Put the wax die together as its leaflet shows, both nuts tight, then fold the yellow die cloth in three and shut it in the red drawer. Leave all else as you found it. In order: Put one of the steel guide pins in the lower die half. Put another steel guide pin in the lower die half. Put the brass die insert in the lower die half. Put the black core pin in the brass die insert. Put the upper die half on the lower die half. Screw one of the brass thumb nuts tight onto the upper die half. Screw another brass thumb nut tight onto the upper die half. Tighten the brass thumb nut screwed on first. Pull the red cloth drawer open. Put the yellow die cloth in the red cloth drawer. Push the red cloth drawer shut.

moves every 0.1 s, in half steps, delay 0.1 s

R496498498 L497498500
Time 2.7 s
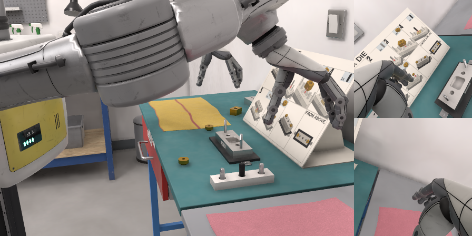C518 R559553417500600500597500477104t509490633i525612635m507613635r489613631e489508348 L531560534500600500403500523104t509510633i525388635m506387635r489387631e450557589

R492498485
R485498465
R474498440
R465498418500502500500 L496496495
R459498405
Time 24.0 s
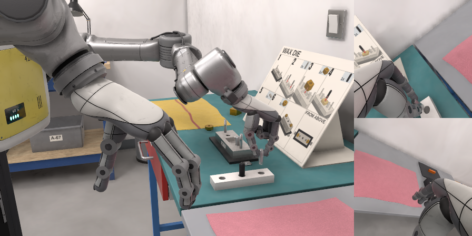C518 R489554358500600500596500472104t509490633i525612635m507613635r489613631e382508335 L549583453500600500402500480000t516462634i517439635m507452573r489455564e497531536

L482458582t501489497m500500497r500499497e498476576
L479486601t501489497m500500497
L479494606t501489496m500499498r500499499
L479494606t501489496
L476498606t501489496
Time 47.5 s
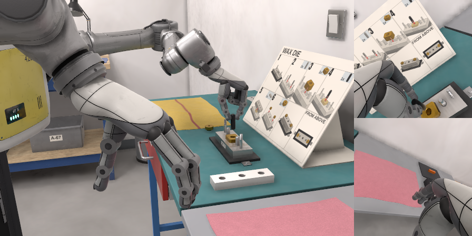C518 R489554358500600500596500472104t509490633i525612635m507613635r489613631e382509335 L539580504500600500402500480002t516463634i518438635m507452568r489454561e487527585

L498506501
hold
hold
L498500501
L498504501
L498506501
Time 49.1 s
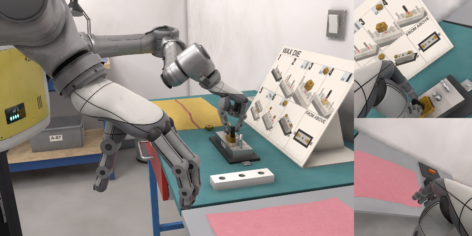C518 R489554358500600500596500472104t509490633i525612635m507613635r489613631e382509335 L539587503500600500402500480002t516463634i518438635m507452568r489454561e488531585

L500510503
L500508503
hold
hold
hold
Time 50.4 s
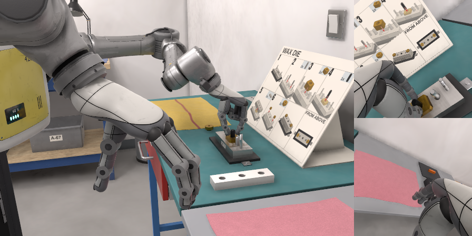C518 R489554358500600500596500472104t509490633i525612635m507613635r489613631e382509335 L539589503500600500402500480006t516466634i518436636m507452568r489454561e488532585

Lt500502500i499495500m500501504r500501506
Lm500503505r500501506
Lm499500506r500501505
Lr500501504
L497490503m500499504
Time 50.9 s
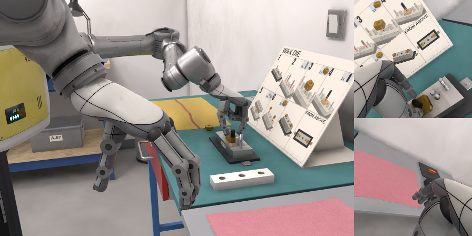C518 R489554358500600500596500472104t509490633i525612635m507613635r489613631e382509335 L539589503500600500402500480011t515469634i517430636m507454576r489456569e488532585

L497476503
L498458501m500500502r500500501
L498444501e500466500
L498444501e500462497
L497456503e500476497
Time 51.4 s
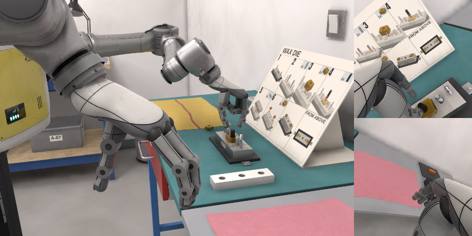C518 R489554358500600500596500472104t509490633i525612635m507613635r489613631e382509335 L539582504500600500402500480011t515469634i517430636m507453580r489457571e487528585

L498470501
hold
hold
hold
hold
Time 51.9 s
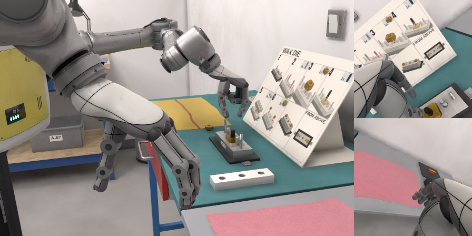C518 R489554358500600500596500472104t509490633i525612635m507613635r489613631e382509335 L539576503500600500402500480011t515469634i517430636m507453580r489457571e487524585

hold
Lt499504501i500494501m500500505r500500501
Lt497517503i501481503m499498521r500502514
Lt495530501i504469501m498476544r499492540
Lt495534498i504468498m499443548r497452556
Lt496525496i507478496m501445530r499433542
Lm502464509r501444517
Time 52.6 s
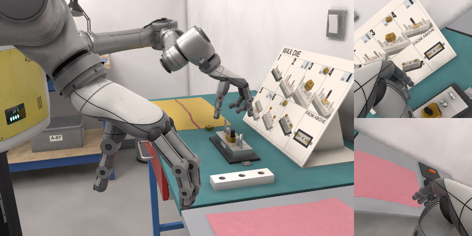C518 R489554358500600500596500472104t509490633i525612635m507613635r489613631e382509335 L539576503500600500402500480082t510502635i521394636m505415633r487430626e487524585

Lm501482500r502477500
Lr501490499
L498498507t500497501i500497499m500503500r500499499
L500498524t501493501i500500499m500510500r500504500
L501498547t502490501i500504499m500511500r500509500
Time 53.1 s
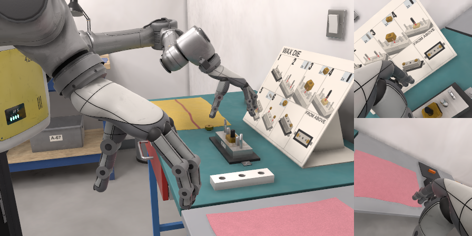C518 R489554358500600500596500472104t509490633i525612635m507613635r489613631e382509335 L539576505500600500402500480097t509507634i524393637m506394636r489391631e487524586

L502498575t502489500i501506499m500510500r500510500
L504498598500498500500t502491500m500505500r500509500
L504498611t500498500i500505499m500504500r500504500e446486575
L506498615t500497500r500503500e439480575
L506498615500498500500i500504500e436480570
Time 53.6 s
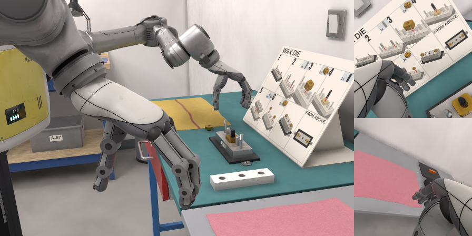C518 R489554358500600500596500472104t509490633i525612635m507613635r489613631e382509335 L541575530500600500402500479077t511496634i525402635m506404636r489403632e474521605

L504500616t500496500i500501500
L505498618t500501500i500501500
L507498617499498498500t500501500
L507498614t500496500i500503500m500502500
L508498615500498500500t500500499i500501500m500500499
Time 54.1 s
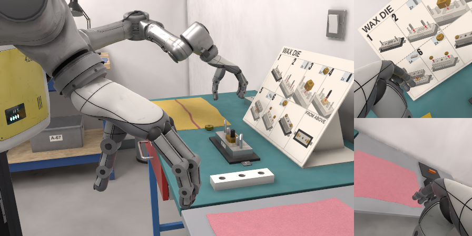C518 R489554358500600500596500472104t509490633i525612635m507613635r489613631e382509335 L543576560500600500402500478073t511494634i525405635m506405636r489404632e456517620

L517498613t500499500i500501500m500501500
L527500609502498499500t500502500i500499500m500499500e469488516
L545502602e487492506
L559504594500498500500
L574506584
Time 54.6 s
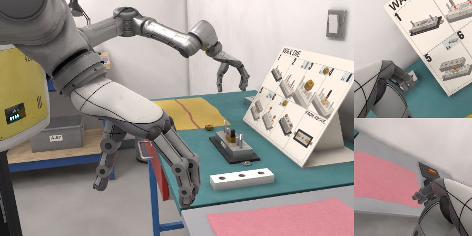C518 R489554358500600500596500472104t509490633i525612635m507613635r489613631e382509335 L553576588499600500403499477073t511494634i525405635m506405635r489404632e449514624

L583508573500498497500
L589508568502496496500
L590510562
L583518555
L569530545
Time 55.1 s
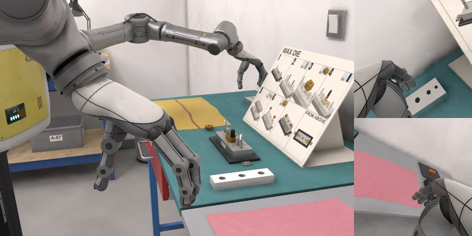C518 R489554358500600500596500472104t509490633i525612635m507613635r489613631e382509335 L576580606499600499403499475073t511494634i525405635m506405635r489404632e463522615

L542536527
L515536508
L500522500
hold
L499498498
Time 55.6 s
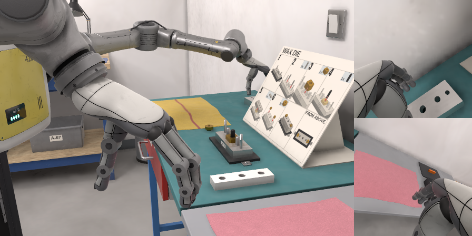C518 R489554358500600500596500472104t509490633i525612635m507613635r489613631e382509335 L581587610500600500403500475073t511494634i525405635m506405635r489404632e468527612

hold
L499502498
L499514498
L497528497
L496538498e508516493
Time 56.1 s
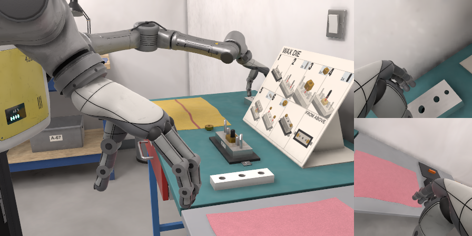C518 R489554358500600500596500472104t509490633i525612635m507613635r489613631e382509335 L582590609500600500403500475073t511494634i525405635m506405635r489404632e468528611

L497540500e511516491
L499536498
L499532498
L497516500
hold
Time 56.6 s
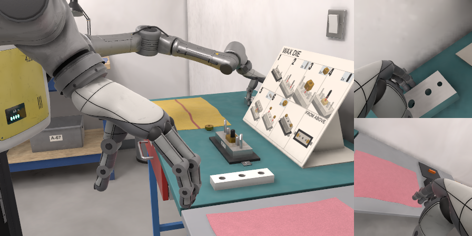C518 R489554358500600500596500472104t509490633i525612635m507613635r489613631e382509335 L582599609500600500403500475073t511494634i525405635m506405635r489404632e469532611

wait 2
L499498498
hold
L497498497
hold
L497498497
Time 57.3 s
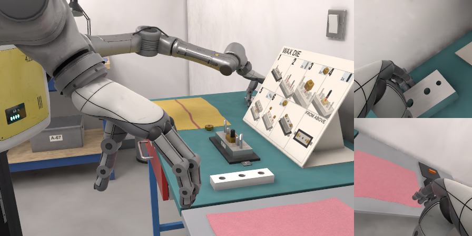C518 R489554358500600500596500472104t509490633i525612635m507613635r489613631e382509335 L582599609500600500403500475073t511494634i525405635m506405635r489404632e469532611

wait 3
Lt500497500i500503500m500503500r500503500
Lt501496500i500505500m500505500r500505500
Lt501496500i500505500m500505500
Lt501496500i500505500m500505500r500505500
Lt501496500i500505500m500505500r500505500
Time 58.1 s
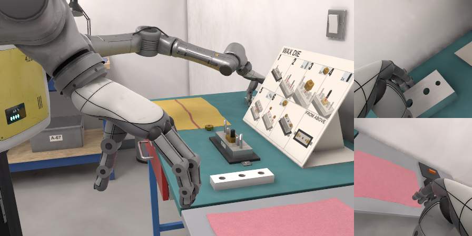C518 R489554358500600500596500472104t509490633i525612635m507613635r489613631e382509335 L582599609500600500403500475063t512489634i525411635m506410635r489409632e469532611

Lt501496500i500505500m500505500r500505500
Lt501496500i500505500m500505500r500505500
Lt501496500i500501500m500501500r500505500
Lt500494500i500503500m500502500r500505500
Lt501481498i499510499m500505499r500503499
Lt502468493i499518497m500509498r500505499
Lt503466491i499519496m500510497
L497488500t503465491i499521496m500513497
L497474500t503465491
